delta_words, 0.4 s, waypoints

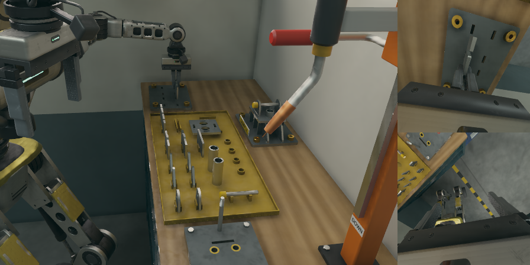R -204 258 500, 0 100 0, -27 0 -96, 110. L -65 598 1401, 0 100 -1, -99 0 -14, 6. Base. Camera 653, 2 50 87, 100 -4 0

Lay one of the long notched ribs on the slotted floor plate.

R right 0 L down 5 away 1 tipaway 0 close 6 B500500500
